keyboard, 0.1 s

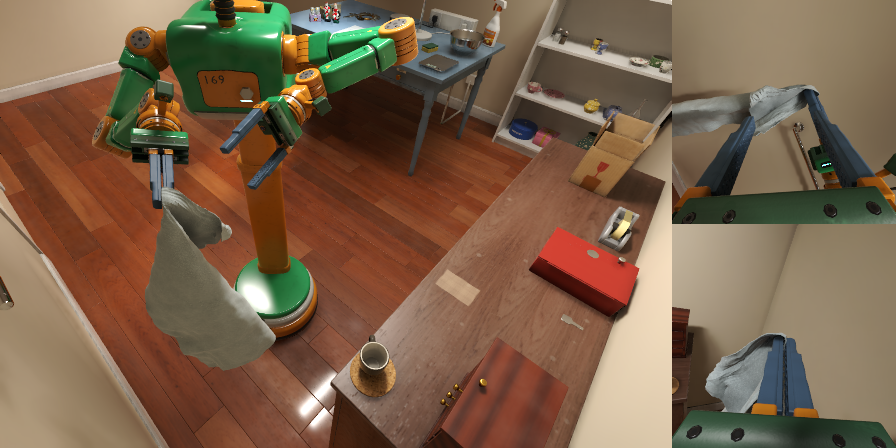R -230 333 356, 32 9 -94, -90 -26 -34, 2. L -141 352 464, -47 22 -86, -40 -91 -2, 70. Camera 1554, 3 72 69, 100 -5 0

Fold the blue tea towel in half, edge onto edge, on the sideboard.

R> d1 f2 s2 x2
